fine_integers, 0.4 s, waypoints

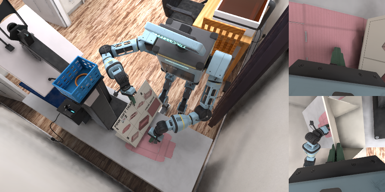R 468 -166 1044, 22 48 -85, -3 -87 -49, 3. L 598 32 778, 41 -25 -88, -8 -97 24, 0. Base. Camera 882 226 2178, -38 -27 -88, -49 87 -6
46789,-16554,104383,-26158,1195,-2743,276,59792,3180,77808,28209,-340,6240,0,0,0,0

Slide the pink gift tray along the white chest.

46787,-16556,104435,-26116,1196,-2756,38,51618,2777,77398,28038,-325,5217,0,5,16,4
